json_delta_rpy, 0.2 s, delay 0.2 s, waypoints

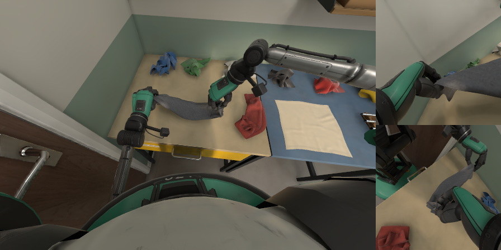R 384 -187 906, -2 -30 -95, 5 95 -30, 0, tips 15 45 122, 20 59 126, 4 58 125, -13 52 122, -28 54 109. L 476 77 900, 72 -21 -67, -66 11 -74, 0, tips 17 -42 123, 21 -58 125, 4 -55 125, -13 -51 122, -28 -53 109. Base. Head -8 57. Camera 103 -9 1321, 46 -7 -88, -13 -99 1

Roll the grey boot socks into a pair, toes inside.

{"right": {"position": {"x": -12.2, "y": 0.1, "z": -12.3}, "rotation": {"roll": -1.5, "pitch": 0.2, "yaw": 0.5}, "thumb": {"thumb_x": 3.2, "thumb_y": 21.9, "thumb_z": -11.1}, "index": {"index_x": -0.4, "index_y": -17.0, "index_z": -7.2}, "middle": {"middle_x": 0.6, "middle_y": -8.3, "middle_z": -3.7}, "ring": {"ring_x": 0.0, "ring_y": -0.1, "ring_z": 0.0}, "little": {"little_x": 0.1, "little_y": 0.9, "little_z": 0.0}}, "left": {"position": {"x": -6.3, "y": 4.3, "z": -12.1}, "rotation": {"roll": -1.1, "pitch": 0.5, "yaw": 0.2}, "thumb": {"thumb_x": 1.5, "thumb_y": -26.2, "thumb_z": -14.2}, "index": {"index_x": -0.7, "index_y": 17.3, "index_z": -7.0}, "middle": {"middle_x": 1.1, "middle_y": 6.3, "middle_z": -3.5}, "ring": {"ring_x": 0.0, "ring_y": 0.1, "ring_z": 0.0}, "little": {"little_x": 0.0, "little_y": -0.9, "little_z": 0.0}}}
